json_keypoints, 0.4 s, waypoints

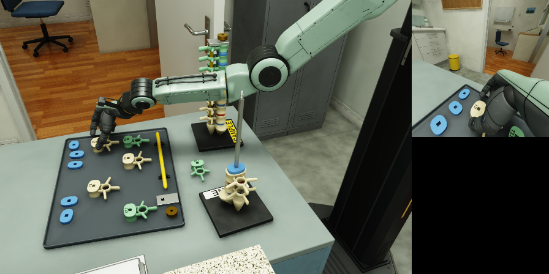R 823 -300 45, 51 8 -86, 17 -99 0, 37, tips 20 18 149, 20 95 150, 8 52 90, -13 48 80. Base. Camera 766 610 686, -26 -75 -60, -95 32 0
{"arm": {"points": [762.4, -309.7, 148.3, 818.3, -271.8, 45.2, 827.8, -327.5, 45.4], "thumb": [19.9, 17.8, 148.9], "index": [19.8, 94.7, 150.1], "middle": [7.9, 52.3, 89.6], "ring": [-13.3, 48.2, 79.8]}, "base": [0.0, 0.0, 0.000]}

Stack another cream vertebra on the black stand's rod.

{"arm": {"points": [761.1, -309.2, 129.3, 817.2, -271.2, 26.3, 826.7, -326.8, 26.4], "thumb": [19.9, 17.9, 148.9], "index": [19.8, 94.8, 150.1], "middle": [8.1, 52.3, 90.3], "ring": [-13.3, 48.2, 79.7]}}
